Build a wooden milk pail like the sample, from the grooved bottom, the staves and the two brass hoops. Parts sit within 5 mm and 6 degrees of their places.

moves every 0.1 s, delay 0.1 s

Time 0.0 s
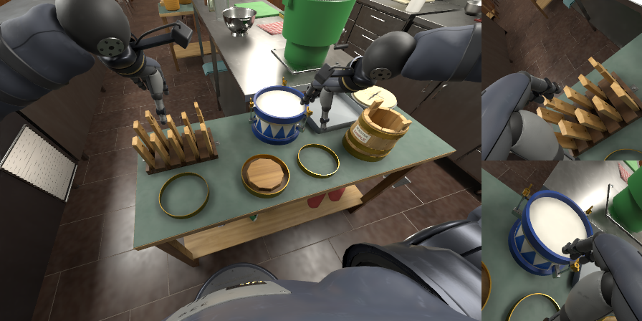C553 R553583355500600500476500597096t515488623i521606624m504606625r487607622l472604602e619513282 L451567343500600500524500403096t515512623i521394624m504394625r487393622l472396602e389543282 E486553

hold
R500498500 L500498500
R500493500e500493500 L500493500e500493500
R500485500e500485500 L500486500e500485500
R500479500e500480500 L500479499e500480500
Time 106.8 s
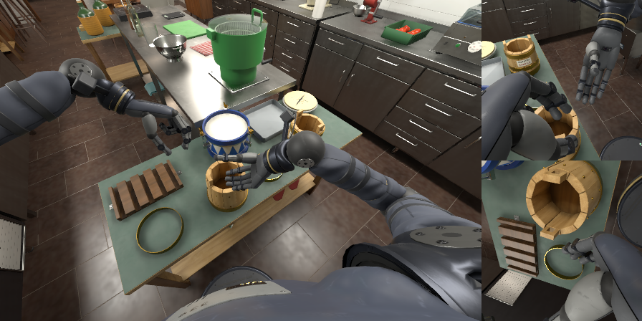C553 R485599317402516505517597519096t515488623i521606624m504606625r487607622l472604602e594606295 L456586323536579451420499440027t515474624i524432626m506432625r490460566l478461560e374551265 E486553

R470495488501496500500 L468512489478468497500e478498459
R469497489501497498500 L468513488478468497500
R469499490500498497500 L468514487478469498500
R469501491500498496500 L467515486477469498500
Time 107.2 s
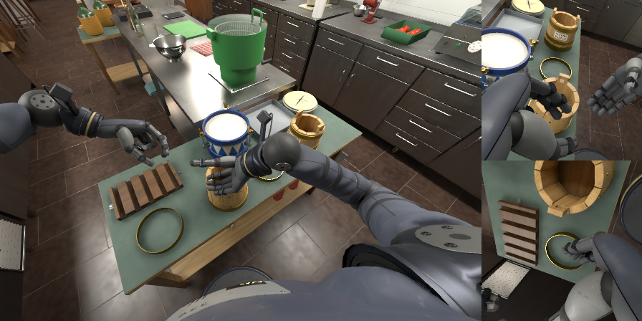C553 R472598311402518501518596521096t515488623i521606624m504606625r487607622l472604602e577609302 L443591318563561451455477414027t515474624i524432626m506432625r490460566l478461560e365551247 E486553

R469504491501498494500 L467515485477468498500
R469505491502498493500 L467515483478468498500
R469506491503499493500 L467514482479468498500
R470506490504500492500 L466514480478468499500
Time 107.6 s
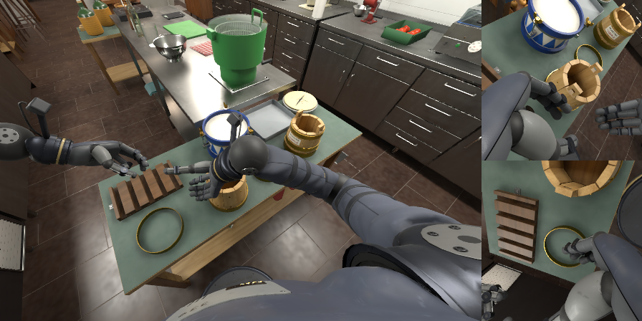C553 R459600308404527498526594523096t515488623i521606624m504606625r487607622l472604602e560608307 L429597311584544469496448415027t515474624i524432626m506432625r490460566l478461560e362551227 E486553

R471506490505500491500e462484516 L466513479478468500500
R474506491505500492500e468476520 L467511478479467500500
R478505493505500493500e473475519 L467510478481467500500
R483504494505500494500e476479513 L469508478482468501500
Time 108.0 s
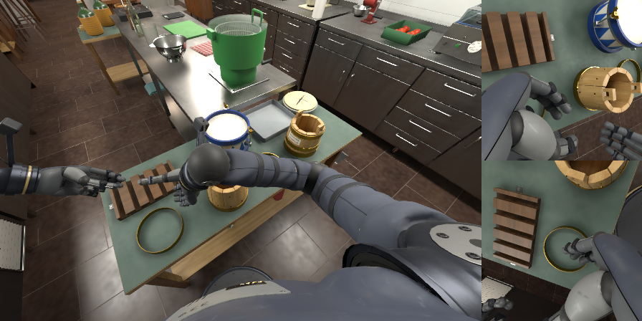C553 R447603304407538501536588530096t515488623i521606624m504606625r487607622l472604602e545600314 L415602304592539501532425442027t515474624i524432626m506432625r490460566l478461560e363551208 E486553

R487503495505500495500e480483508 L472505479483469502500
R491502497503500496500e486487506 L479503484487476502500
R495502499502500498500e493489506 L486502490492484501500
R498501500e497493504 L493501496496492500500
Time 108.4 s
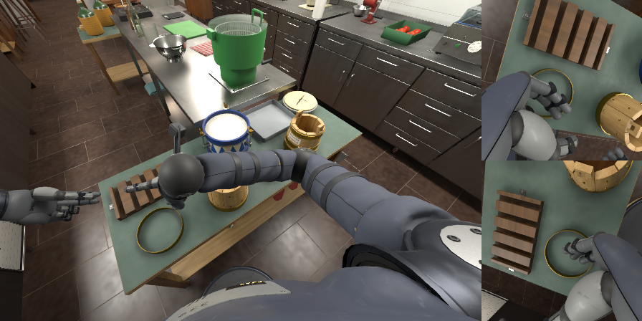C553 R441604302410544503543583535096t515488623i521606624m504606625r487607622l472604602e539594318 L404604297585544528550417476027t515474624i524432626m506432625r490460566l478461560e365552197 E486553

hold
R500500500
hold
hold
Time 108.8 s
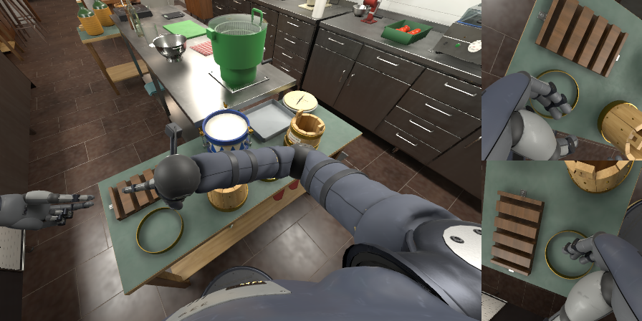C553 R441604302410544504542583536096t515488623i521606624m504606625r487607622l472604602e539593318 L402604296584544531551416480027t515474624i524432626m506432625r490460566l478461560e365552196 E486553

hold
Re500499500 Le500506499
hold
Re500500500 Le501509499
hold
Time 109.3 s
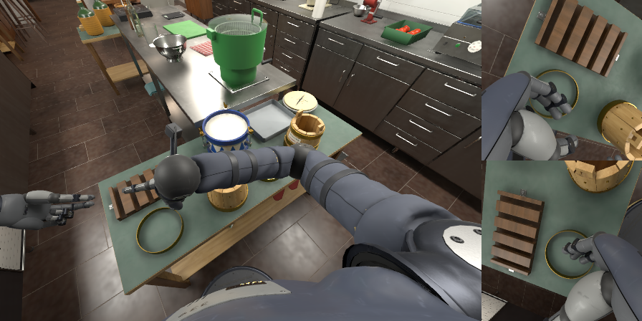C553 R441605302410544504542583536096t515488623i521606624m504606625r487607622l472604602e539593318 L402604296584544531551416480027t515474624i524432626m506432625r490460566l478461560e366554196 E486553

Le501508498
Le501509498
Le502512499
hold
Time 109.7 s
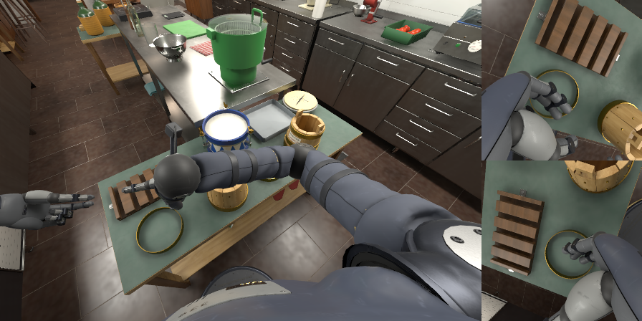C553 R441604302410544504542583536096t515488623i521606624m504606625r487607622l472604602e539592318 L402604296584544531551416480027t515474624i524432626m506432625r490460566l478461560e366558195 E486553

Le501509499
Le502515499
Le503518500
hold
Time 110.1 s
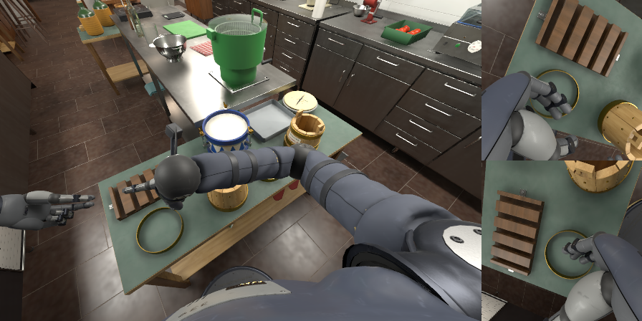C553 R441605302410544504542583536096t515488623i521606624m504606625r487607622l472604602e539593318 L402604296584544531551417480027t515474624i524432626m506432625r490460566l478461560e367564195 E486553

Le501506500
hold
hold
hold
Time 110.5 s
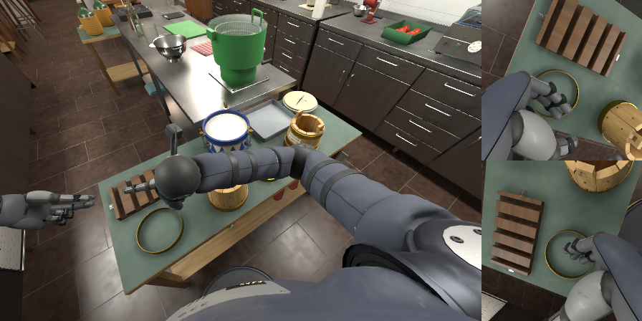C553 R441605302410544504542583536096t515488623i521606624m504606625r487607622l472604602e539593318 L402604296584544531551416480027t515474624i524432626m506432625r490460566l478461560e367566195 E486553

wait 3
L499499499500500501500
L498499499499500502500
L497499499499500502500e499495500
L496498499499500502500e498491500
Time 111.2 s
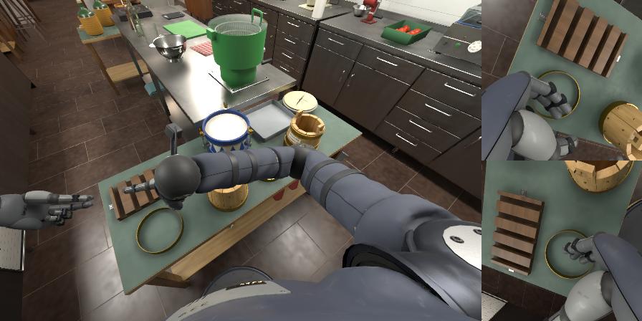C553 R441605302410544504542583536096t515488623i521606624m504606625r487607622l472604602e539593318 L402604296583546531553417481027t515474624i524432626m506432625r490460566l478461560e367565195 E486553

L496497499499501503500e498492500
L495496499499501504500e498492501
L494495499499501505500e498490500
L495496499499501505500e498489501
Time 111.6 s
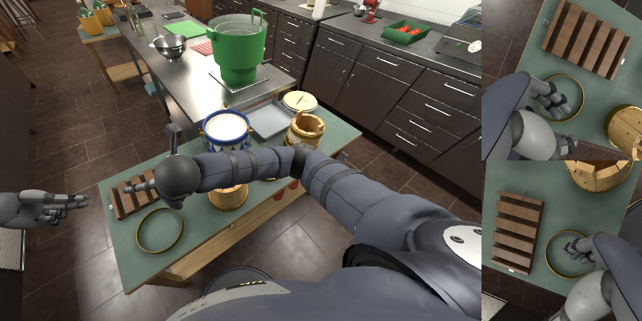C553 R441604302410544504542583536096t515488623i521606624m504606625r487607622l472604602e539593318 L399603295581550529557420481027t515474624i524432626m506432625r490460566l478461560e366560196 E486553

L496495500499502505500e498491504
L496495500498502505500e497489505
L496494501498502506500e497488506
L498494502498503506500e496489506
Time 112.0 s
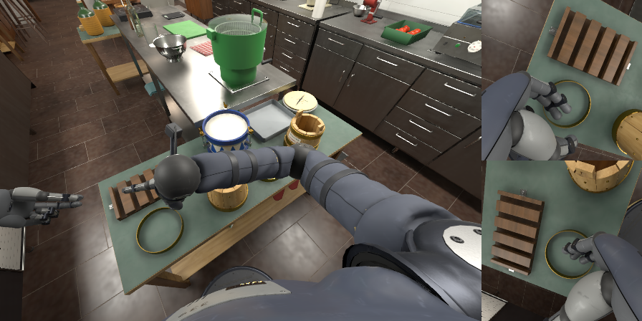C553 R441604302410544504542583536096t515488623i521606624m504606625r487607622l472604602e539593318 L397601295578557526562424482027t515474624i524432626m506432625r490460566l478461560e365556197 E486553

L500493503499504506500e496489510
L501494504499504505500e496491510
L503494506499504505500e496491512
L505494506499505505500
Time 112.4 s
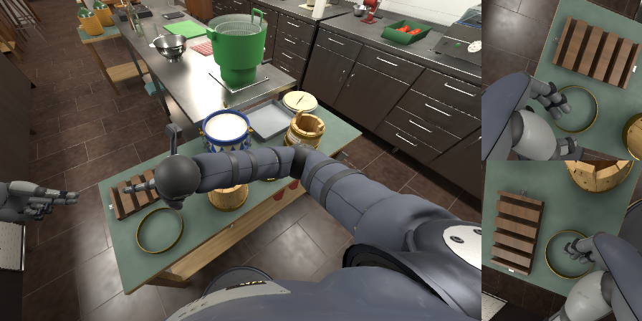C553 R441605302410544504542583536096t515488623i521606624m504606625r487607622l472604602e539593318 L397599296574564521567429479027t515474624i524432626m506432625r490460566l478461560e364552202 E486553

L508494507499506505500
L509495508499506504500
L511496509499506503500e497496517
Re499502500 L513497509500506502500e497503517
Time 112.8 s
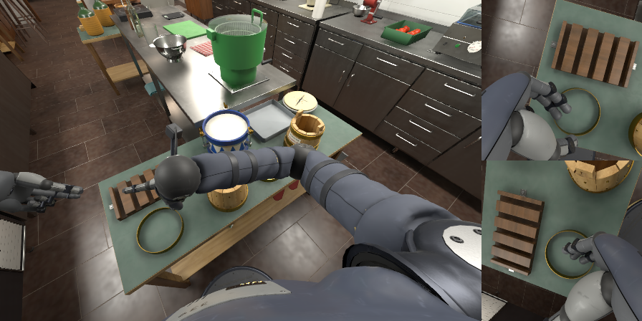C553 R441605302410544504543583536096t515488623i521606624m504606625r487607622l472604602e539593318 L400597299571569513570433475027t515474624i524432626m506432625r490460566l478461560e362549209 E486553

Re499501499 L515497510500506502500e498507517
Re501500499 L518499510501506501500e498510519
L521500511501507499500e499514520
Re499501499 L521500510501506498500e499516518
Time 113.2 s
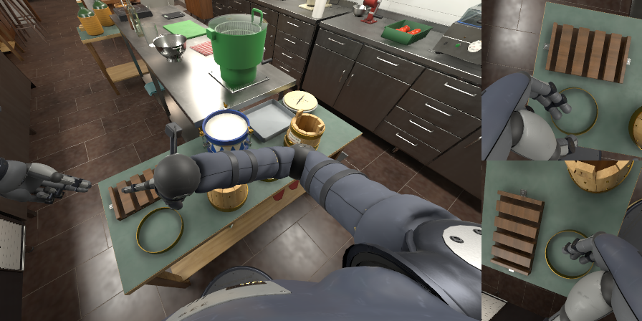C553 R441604302410544504542583536096t515488623i521606624m504606625r487607622l472604602e539593318 L406596303570571508569435469027t515474624i524432626m506432625r490460566l478461560e362552216 E486553

L518499509501505498500e500517514
L515500506502504497500e502517512
L514501505502503496500e502519509
L513501503502502495500e503522506
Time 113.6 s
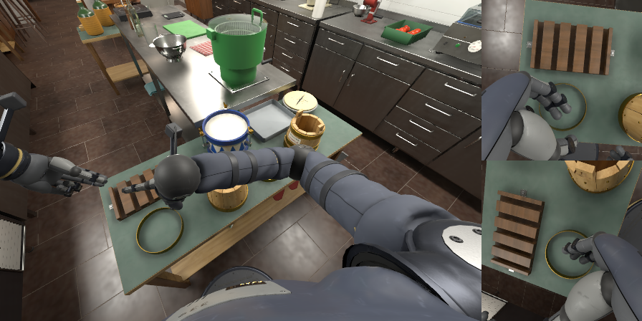C553 R441605302410544504542583536096t515488623i521606624m504606625r487607622l472604602e539594317 L413596306574568504564433463027t515474624i524432626m506432625r490460566l478461560e362560221 E486553

L511501503501501494500e503523503
L508502502501499494500e505523503
L505502501501498495500e505523499
L503502499501498495500e505523495
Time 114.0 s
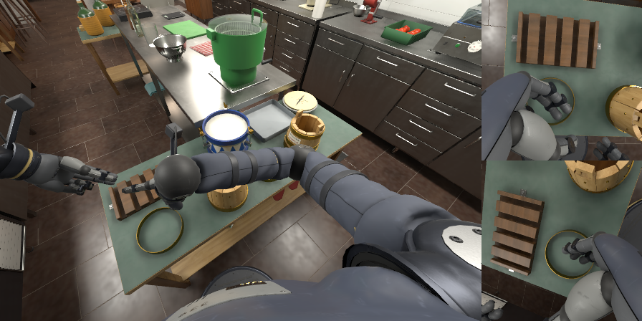C553 R441605302410544504542583536096t515488623i521606624m504606625r487607622l472604602e539593317 L418597307579561505558428461027t515474624i524432626m506432625r490460566l478461560e364570222 E486553

L501503498501497494500e506523493
L498504497501496494500e507522491
L495504496501495495500e508522490
L493504495500495495500e508520488
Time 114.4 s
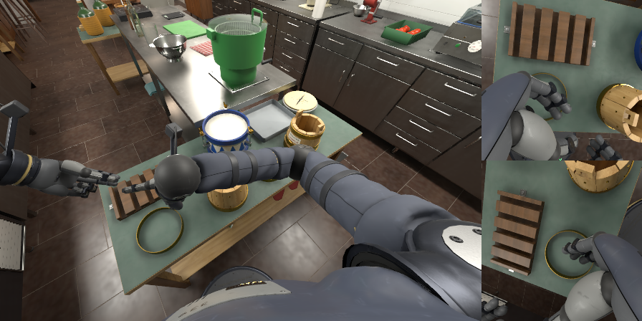C553 R441604302410544504542583536096t515488623i521606624m504606625r487607622l472604602e539593318 L418598306583554510554424463027t515474624i524432626m506432625r490460566l478461560e367580219 E486553

L491505494500495495500e508518487
L490505493500494496500e508516486
L489506492499493497500e508515484
L488506491499494497500e508512484
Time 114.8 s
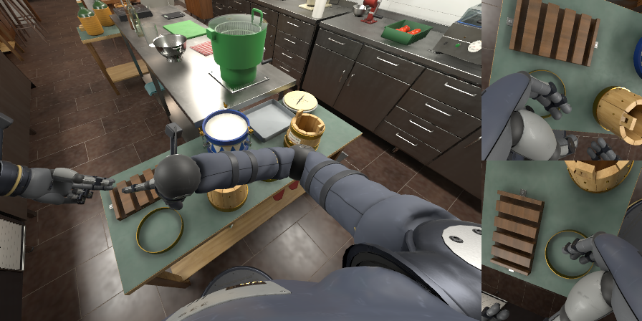C553 R441604302410544504542583536096t515488623i521606624m504606625r487607622l472604602e539593318 L414599304586549517552421468027t515474624i524432626m506432625r490460566l478461560e370587213 E486553

L488506491499494497500e508511485
L488505491499494498500e508510486
L489505491499494498500
L489505491499495499500
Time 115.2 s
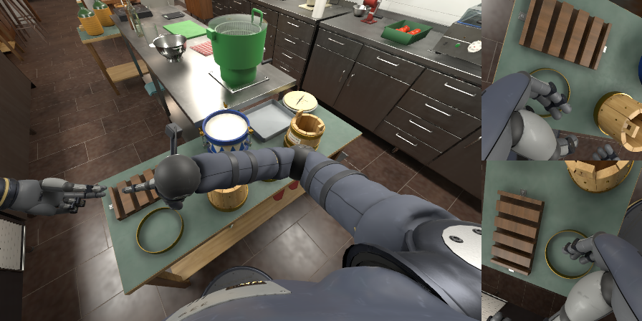C553 R441605302410544504542583536096t515488623i521606624m504606625r487607622l472604602e539593318 L408602300586545525551418473027t515474624i524432626m506432625r490460566l478461560e374591206 E486553

L490505492499496499500
L492504493499496499500
L493503494499497499500
L495502495499497500500
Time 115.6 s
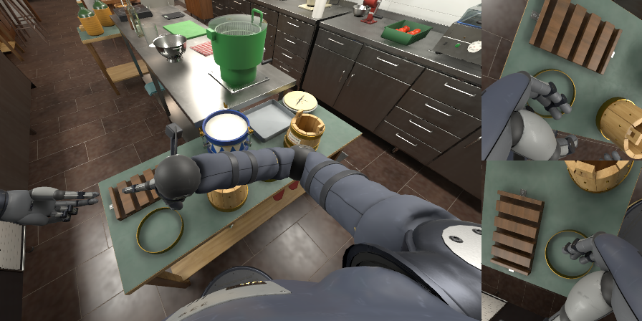C553 R441605302410544504542583536096t515488623i521606624m504606625r487607622l472604602e539594318 L404604297585544530551417478027t515474624i524432626m506432625r490460566l478461560e376593202 E486553

L497501496
L498500498
hold
L500500500
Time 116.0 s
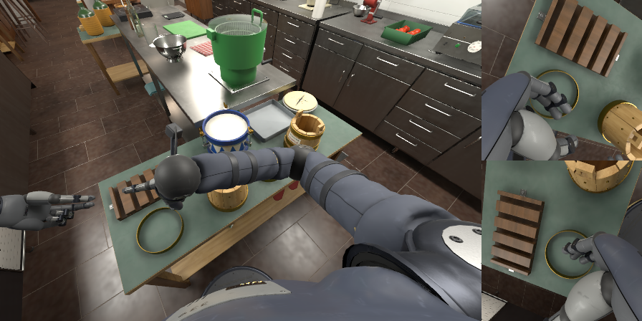C553 R441605302410544504542583536096t515488623i521606624m504606625r487607622l472604602e539594318 L402605296584545531552417480027t515474624i524432626m506432625r490460566l478461560e377593201 E486553

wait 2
Lt501500500
Lt512495500i502487501m500494502r500501502
Lt534481495i505466498m500476504r500502515l501501506
Lt548463482i509436480m500442497r496476547l496491531
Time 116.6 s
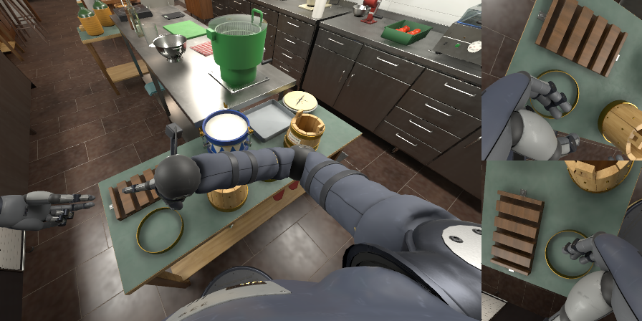C553 R441605302410544504542583536096t515488623i521606624m504606625r487607622l472604602e539594318 L402605296584545531552417480033t528469625i526418627m506424628r490461570l479461561e377593201 E486553

Lt540447466i508441472m500430482r490426548l483455544
Lt522457468i505460472m499442473r488397514l470422520
Lt505472477i502483483m499467475r491418485l474426492
Lt501491492i501492491m499485484r496459475l488457478
